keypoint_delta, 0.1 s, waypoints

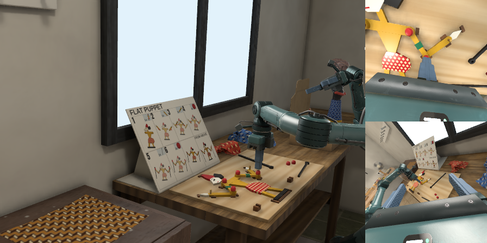R 585 195 1664, -90 29 -33, -20 40 89, 110. L 295 452 1344, 0 100 0, 61 0 79, 0. Base. Camera 514, 1 22 98, 100 -4 0

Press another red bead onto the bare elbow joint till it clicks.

R500500500 L501503499498499501498499501 B499500500
